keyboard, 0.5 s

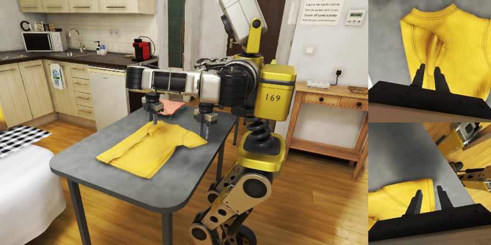R 107 499 967, 0 100 -1, 63 -1 -77, 37. L -150 466 1050, -5 98 19, 73 16 -66, 24. Base. Camera 545, 1 41 91, 100 -2 0

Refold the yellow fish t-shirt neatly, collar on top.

R> f18 e5 L> d5 f2 s7 k1 e3
